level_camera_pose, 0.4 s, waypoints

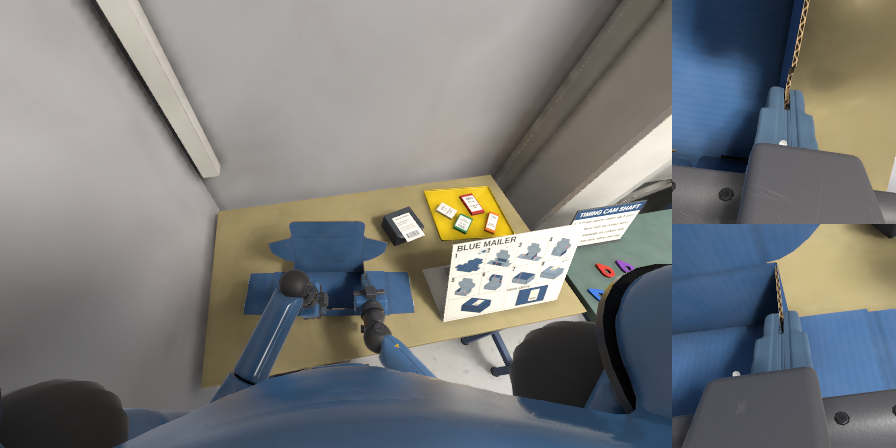R 98 828 332, -5 44 90, 100 0 6, 2. L -47 825 230, 24 97 0, 1 0 -100, 2. Base. Head -6 56. Camera 1759, 0 83 56, 100 0 0
R525707333495544590600500506002 L488706308524597500501500400002 B500500500 E500500

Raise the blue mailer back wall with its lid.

R524707333495544590600500506000 L488706308524597500501500400024 E501500
